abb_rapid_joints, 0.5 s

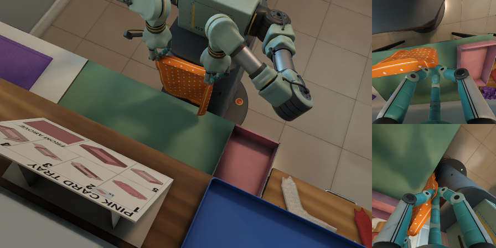R joints 127 31 -89 123 -88 109 56, 325 -101 269, 0 0 -100, -100 -2 0, 0, tips 0 -7 147, 9 2 148, 0 4 145. L joints 106 27 -62 124 -112 140 164, 320 103 270, 0 0 -100, -38 93 0, 0, tips 0 9 145, -1 -4 145, -10 -1 144. Torso joints 250. Base. Camera 876 246 1191, -36 -15 -92, -44 90 3
T_ROB_R: MoveAbsJ [126.7,31.0,-89.2,122.8,-88.4,109.0,55.8], vmax, fine, tool0;
T_ROB_R: g_MoveTo 0.0;
T_ROB_R: Set_thumb [0.0,-7.0,146.9];
T_ROB_R: Set_index [8.8,2.2,147.5];
T_ROB_R: Set_middle [-0.1,3.5,144.8];
T_ROB_L: MoveAbsJ [106.0,26.8,-62.5,123.7,-111.8,140.3,164.0], vmax, fine, tool0;
T_ROB_L: g_MoveTo 0.0;
T_ROB_L: Set_thumb [0.0,9.2,145.4];
T_ROB_L: Set_index [-0.6,-4.4,145.2];
T_ROB_L: Set_middle [-9.8,-0.9,144.1];
Set_torso [250.1];
Set_base [0.0,0.0,0.0];

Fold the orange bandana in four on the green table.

T_ROB_R: MoveAbsJ [124.5,29.7,-84.2,133.2,-85.3,104.1,70.0], vmax, fine, tool0;
T_ROB_R: g_MoveTo 36.0;
T_ROB_R: Set_thumb [0.0,20.2,128.8];
T_ROB_R: Set_index [-25.0,-14.6,118.7];
T_ROB_R: Set_middle [25.7,-14.4,119.9];
T_ROB_L: MoveAbsJ [101.5,24.1,-55.5,134.8,-107.0,139.3,171.4], vmax, fine, tool0;
T_ROB_L: g_MoveTo 27.7;
T_ROB_L: Set_thumb [0.0,-14.2,130.3];
T_ROB_L: Set_index [-26.6,15.3,118.8];
T_ROB_L: Set_middle [18.3,11.0,123.0];
